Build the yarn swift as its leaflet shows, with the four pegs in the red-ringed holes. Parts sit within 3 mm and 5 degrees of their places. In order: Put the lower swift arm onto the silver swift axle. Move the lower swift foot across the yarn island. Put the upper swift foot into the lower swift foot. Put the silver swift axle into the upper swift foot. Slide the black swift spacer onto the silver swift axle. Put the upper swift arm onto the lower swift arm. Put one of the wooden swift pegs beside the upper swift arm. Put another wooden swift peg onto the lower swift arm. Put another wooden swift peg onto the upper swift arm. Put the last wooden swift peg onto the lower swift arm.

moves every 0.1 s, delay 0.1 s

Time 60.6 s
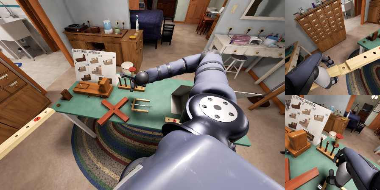C550 R480629376465594502501499600011t517528605i518564606m506543573r490540565l479539558e573559348 L363599251508597525596499472029t513477624i522433625m505432625r490457556l478458551e386556150 E456550

R533523536500518503500t500498501i499504501m500500502r500500501l500500501
R533524537500518503500i499504501
R532524536501517503500
R528520531501514503500
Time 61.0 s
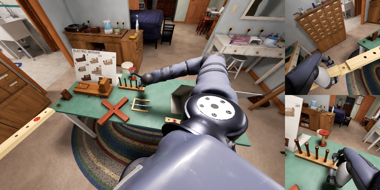C550 R494639392462592512528499596013t517527606i517567607m506543574r490541566l479539559e576561346 L363599251508597525596500472029t513477624i522433625m505432625r490457556l478458551e386556150 E456550

R520514523500511502500
R513509515500507501500
R506504507
R502501502501502500500
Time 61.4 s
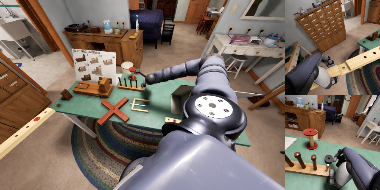C550 R502645401462591517541500591014t517526606i517568608m506543574r490541566l479539559e576563346 L363599251508597525596500472029t513477624i522433625m505432625r490457556l478458551e386556150 E456550

hold
R500500500500500500500
hold
hold
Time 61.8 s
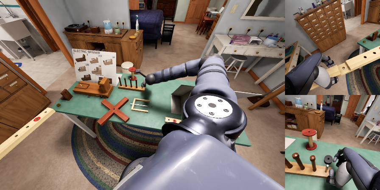C550 R502645402462591518542499591014t517526606i517568608m506543574r490541566l479539559e576563346 L363599251508597525596499472029t513477624i522433625m505432625r490457556l478458551e386556150 E456550

hold
R496509501
R492518503
R490522504499500501500e482507508
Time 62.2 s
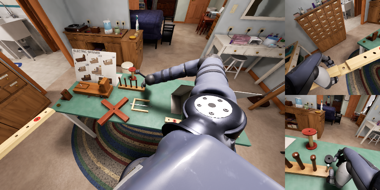C550 R501647402462591518542500591014t517526606i517568608m506543574r490541566l479539559e575563347 L363599251508597525596500472029t513477624i522433625m505432625r490457556l478458551e386556151 E456550

R491520503
R495512502
hold
hold
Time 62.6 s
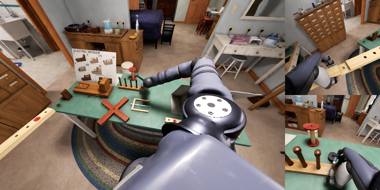C550 R498654403461591517542501591014t517526606i517568608m506543574r490541566l479539559e569566349 L363599251508597524596499472029t513477624i522433625m505432625r490457556l478458551e386556150 E456550

hold
hold
hold
Rt501505500i501495500
hold
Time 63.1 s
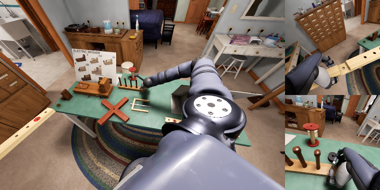C550 R498654403461590517542501591014t517526606i517567608m506543574r490541566l479539559e569566349 L363599251508597524596499472029t513477624i522433625m505432625r490457556l478458551e386556150 E456550

Rt500504500i500495500
Ri500495500
Rt500501500i501495500
Rt500502500i501495500
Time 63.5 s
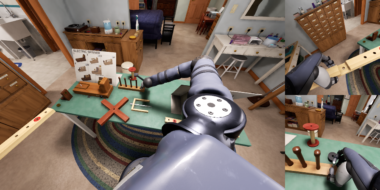C550 R498654403461590517542501591006t517531606i518561608m506543574r490541566l479539559e569566349 L363599251508597525596499472029t513477624i522433625m505432625r490457556l478458551e386556150 E456550

Rt500503500i501495500
Rt500504500i500495500
Rt500504500i500495500
Rt500500499i500499499
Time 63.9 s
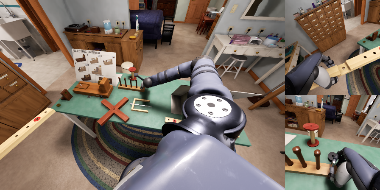C550 R498654403461590517542501591001t518534607i519556609m506543574r490541566l479539559e569566349 L363599251508597525596500472029t513477624i522433625m505432625r490457556l478458551e386556150 E456550

Rt501502497i501497497m500500497r500500498l500500498
Rr500500497
Rt500504498i500496498m500500497r500500497l501500497
Rm500500497r500500497
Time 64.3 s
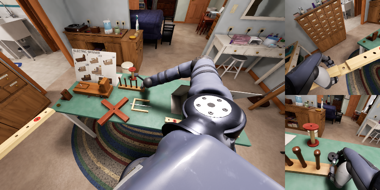C550 R498654403461591517542501591000t518534606i519556608m506543572r490541564l479539558e569566349 L363599251508597524596499472029t513477624i522433625m505432625r490457556l478458551e386556150 E456550

Ri501495498m500500497r500500497l501501498
Rt500503499m500500497r500500497l500500498
hold
R500495500m500500497r500501497l500500498
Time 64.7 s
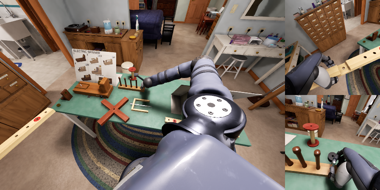C550 R498654403461590517542501591000t518534606i519555608m506543568r490540560l479540555e569566349 L363599251508597525596499472029t513477624i522433625m505432625r490457556l478458551e386556150 E456550

R500487500
R500480500
R500476499m500501498r499501499l500501499
R493479492500499500500
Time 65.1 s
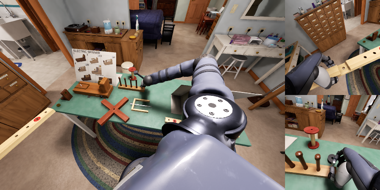C550 R498648403461591517542501591000t518534606i519555608m506543566r490541558l479540553e571565348 L363599251508597524596499472029t513477624i522433625m505432625r490457556l478458551e386556150 E456550

R480487479500497500500
R470494469500496500500
R465497465500496500500
R464498464500496500500e477504509
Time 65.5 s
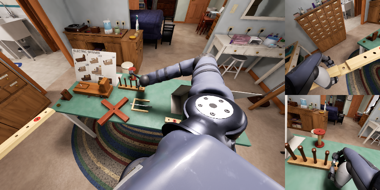C550 R489643394460590516538500593000t518534606i519555608m506544564r490542558l478541552e570564349 L363599251508597524596500472029t513477624i522433625m505432625r490457556l478458551e386556150 E456550

R465498464500496500500e473505509
R465498464500496500500e472504509
R465499463500496500500
R465498463500496500500
